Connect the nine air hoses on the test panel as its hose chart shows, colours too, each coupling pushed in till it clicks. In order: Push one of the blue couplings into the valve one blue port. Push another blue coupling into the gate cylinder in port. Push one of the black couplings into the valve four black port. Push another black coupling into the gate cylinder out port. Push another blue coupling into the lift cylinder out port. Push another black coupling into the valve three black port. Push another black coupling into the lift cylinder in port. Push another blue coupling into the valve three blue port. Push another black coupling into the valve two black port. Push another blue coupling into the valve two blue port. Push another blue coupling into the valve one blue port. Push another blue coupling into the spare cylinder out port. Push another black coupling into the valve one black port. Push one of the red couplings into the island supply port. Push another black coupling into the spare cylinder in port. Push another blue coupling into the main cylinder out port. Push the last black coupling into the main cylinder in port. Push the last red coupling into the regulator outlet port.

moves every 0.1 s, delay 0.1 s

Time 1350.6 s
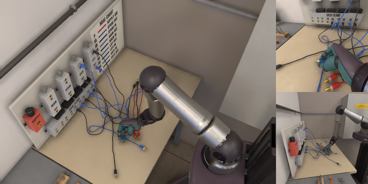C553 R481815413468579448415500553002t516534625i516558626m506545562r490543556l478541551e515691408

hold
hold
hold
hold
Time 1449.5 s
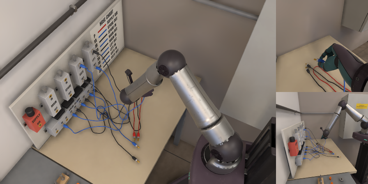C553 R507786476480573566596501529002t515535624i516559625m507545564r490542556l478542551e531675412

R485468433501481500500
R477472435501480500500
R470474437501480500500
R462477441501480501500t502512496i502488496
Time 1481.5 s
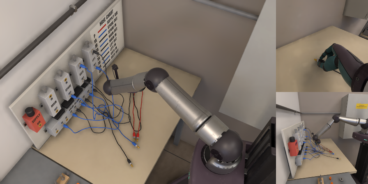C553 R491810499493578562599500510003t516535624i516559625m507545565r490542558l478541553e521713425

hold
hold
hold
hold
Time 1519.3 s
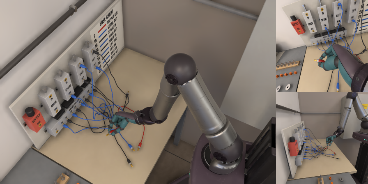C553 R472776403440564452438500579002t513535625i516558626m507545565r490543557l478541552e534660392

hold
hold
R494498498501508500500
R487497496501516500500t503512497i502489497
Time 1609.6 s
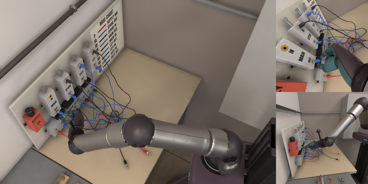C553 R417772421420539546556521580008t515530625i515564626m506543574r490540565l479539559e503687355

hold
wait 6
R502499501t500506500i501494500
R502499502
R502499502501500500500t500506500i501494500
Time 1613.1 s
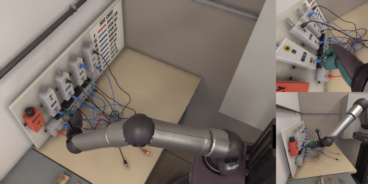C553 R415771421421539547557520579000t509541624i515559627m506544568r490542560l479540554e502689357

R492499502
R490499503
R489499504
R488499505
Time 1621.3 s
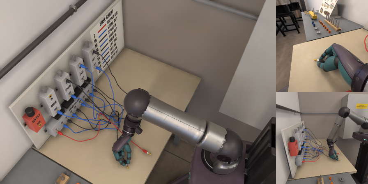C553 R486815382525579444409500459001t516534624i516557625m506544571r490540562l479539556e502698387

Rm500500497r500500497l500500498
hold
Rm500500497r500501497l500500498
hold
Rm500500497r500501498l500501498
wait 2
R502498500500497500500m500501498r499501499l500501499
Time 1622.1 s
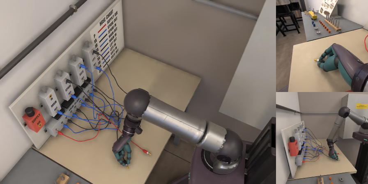C553 R486815382525579444409500459002t516534624i516557626m507544564r490541557l478541552e502698387

R505496501500493500500
R512492504500487500500
R520488508499482499500t501509497i501492497r500502499
R527486513499479499500t501506498i500495498m500500501r500501500
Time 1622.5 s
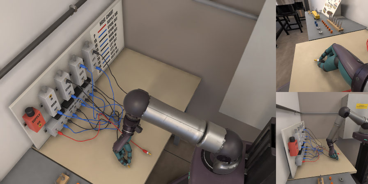C553 R488814383530579446412500452002t515534624i516558626m507545563r490542556l478542551e502698387

R533487517499478499500m500500502r500500501l501499501
R537490520499478499500t501506499m500499503r500499502l501499502
R538492521499480499500i501494498
R537496522499485500500t501508498i501492498m500500501r500500501
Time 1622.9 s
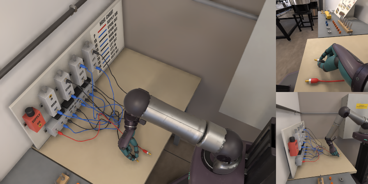C553 R498810388542578454426500433002t516534624i516558625m507544565r490542558l479541552e502697387

R534498521t501507498i501494498r500501500
R529500518500496500500t501506498
R523501513
R515501509i501494499r500500501
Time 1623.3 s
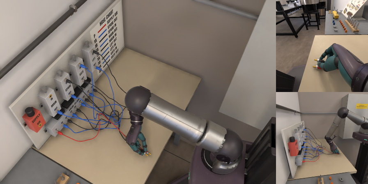C553 R508810394546578458433500426002t516534624i516558625m507544565r490542558l479541553e503698391

Rm500500501l500500501
hold
hold
hold
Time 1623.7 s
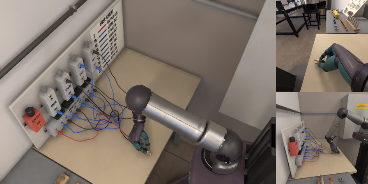C553 R510810396546578458433500426002t516534624i516558626m507544566r490542559l478541554e503699392

R501501500t501505499i500495498
R501504500t501504499m500500501r500499501
R501505500
R501506500l501500501
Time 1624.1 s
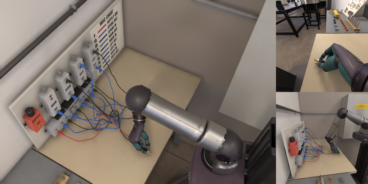C553 R511811396547578458433500426003t516534624i516558626m507544567r490542560l478541554e503699392

R501505501
R501504500
R501503500
R501503500i501497499m500499501r500500501
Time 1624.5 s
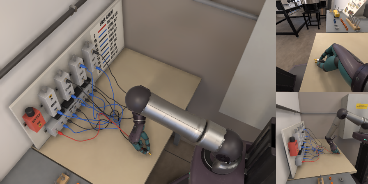C553 R511812396547578458433500426003t517534624i516558626m507544567r490541560l479541554e503701393

Ri500497499l500499501
Rt499504499m500500502
hold
hold
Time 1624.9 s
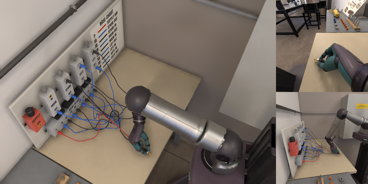C553 R510812396547578458433500426003t518534624i516559626m507544569r490541561l479540555e503701393

R502500500t499505499i501494499r500500501l500500501
R501498500500501500500t499510497i502489497r499500500l501500500
R498492499499504499500t500515495i503484494m500500498r500500498l500501498
R494485499498509498500t500516495i503483494m500500497
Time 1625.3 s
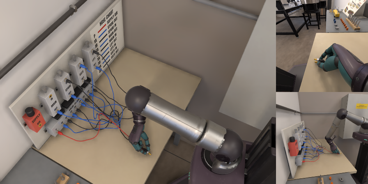C553 R510812396546578458433500426002t517535624i516559626m507544569r490541561l479540556e503701393

R488479498497517497500t500511497i502488496r500501497l500501498
R483477497496524497500t499507498i500493498m500500497r500501497l500501498
R479479496495529497500m500500497
R478481496494531497500t500507498
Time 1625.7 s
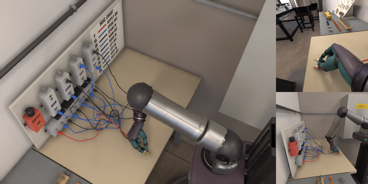C553 R506806395540575448421500439002t516534624i516559626m507544566r490542558l478541553e504697394

R478483496494532497500i501492497
R478484497494532498500
R479484496494532498500
R479485497494532499500
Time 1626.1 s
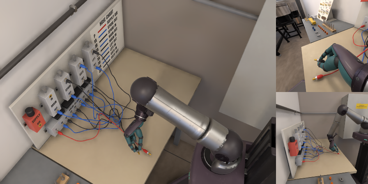C553 R499801393522570433405500468002t516534624i516558626m507544564r490542557l478541552e507692396

R480485497494532499500
R480486498494533500500
R481486498494533500500
R481485498495533501500
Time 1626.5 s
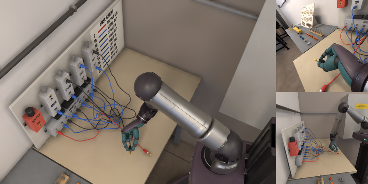C553 R491796392498566425400500502002t516534624i516558626m507544564r490542557l478541552e511687397

R481485498495532501500
R481485499495532502500
R481485499496532502500e506483488
R481485499497533502500e505483484
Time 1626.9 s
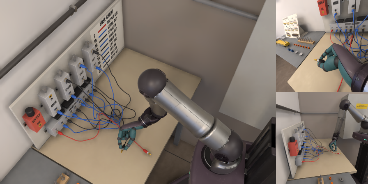C553 R483792392472561426407500536002t516534624i516558626m507544564r490542557l478541552e514681396

R480485500497533502500e504482480
R480485500498533502500t501509497i502491497
R480484501498533502500t500507498i501492498m500501500r500501499
R480484501499533501500t501509497i502491497l500500499
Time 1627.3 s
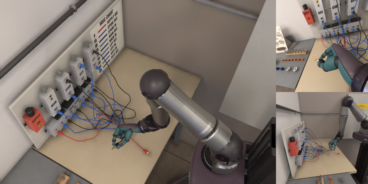C553 R476787392447558439425500566002t516534624i516558626m507544564r490542557l478541552e515676391

R480483502499533501500t501511497i502489497m500501499
R479481503500533500500t501512496i502487496
R477479504500533500500t501514496i501486495
R476478505501533499500t501515495i502484494
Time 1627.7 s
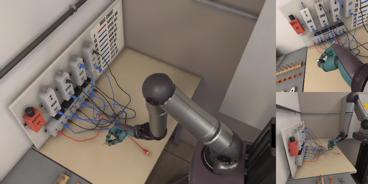C553 R468782394428557460451500587002t516535624i516558626m507545563r490543556l478541551e517670381

R474476505500533499500t502516495
R473473507501533498500
R471470508500533497500e519481448
R469467510500532495500
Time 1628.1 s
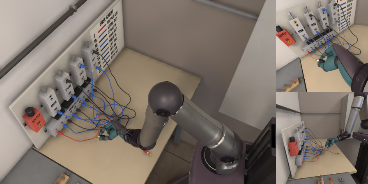C553 R460775397420559488484499599002t516535624i516558626m507545563r490543556l478541551e522663367

R466464510499531494500e518487462
R463461512498529493500e513490482
R458457516497528492500e507494499
R452453522496528489500e498500513
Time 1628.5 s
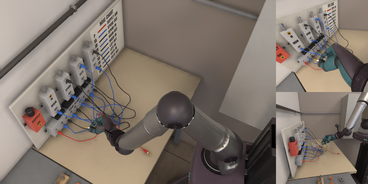C553 R450764402424563514517499599002t516535624i516558626m507545563r490543556l478541551e527658355

R447452527494526487500
R443453532492523485500t501511496i502489496
R443458533491518485500t501509497i502490497
R445464534492513487500t501511496i502489496
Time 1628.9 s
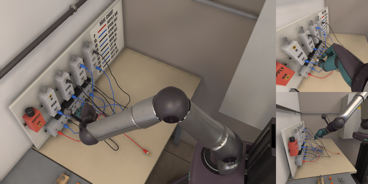C553 R433750411439573530543499590002t516535624i516558626m507545563r490543556l478541551e525659360

R453473530493509490500t501513496i502487495
R463481525t501514495i502485494
R475488518497503497500t501516495i502484494
R487494511499501499500
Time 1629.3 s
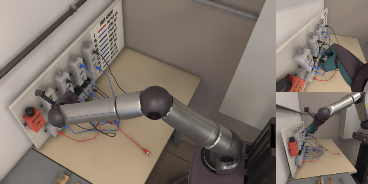C553 R419742419450581530552500586002t516535624i516558625m507545563r490543556l478541551e515669369

Rt501513496i502487496
R499498502t500508497i501491497
Rt500507498i501492498
Rm500499501
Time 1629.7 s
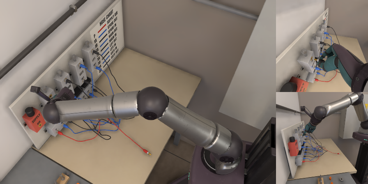C553 R416741421451582530552500585003t516534624i516558626m507545563r490543556l478541551e513673371

Rr500500501l501500501
hold
hold
hold
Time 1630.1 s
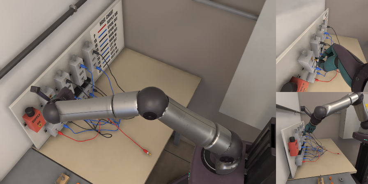C553 R416741421451582530552500585003t516534624i516558626m507544564r490543557l478541552e513673371

hold
hold
hold
hold
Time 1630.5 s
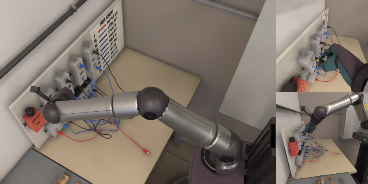C553 R416741421451582530552500585003t516534624i516558626m507544564r490543557l478541552e513673371

hold
hold
hold
hold
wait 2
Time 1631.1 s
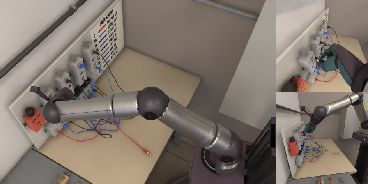C553 R416741421451582530552500585003t516534624i516558626m507544564r490543557l478541552e513673371

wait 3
R498498502499501499500
R495497504499502498500
R494497505499502497500
R496498504499501498500
